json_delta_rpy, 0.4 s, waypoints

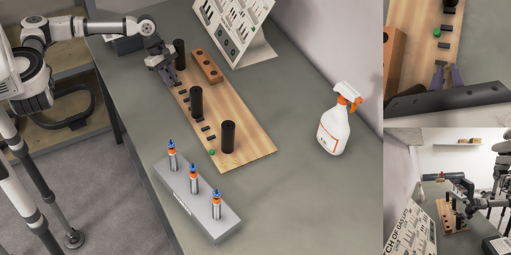R 696 164 24, 16 -43 -89, -94 -35 0, 19. Base. Camera 318 -953 1209, 23 58 -78, 91 -42 -4

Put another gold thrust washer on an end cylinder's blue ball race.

{"arm": {"position": {"x": -3.5, "y": -9.8, "z": 22.7}, "grip": 0.13}}
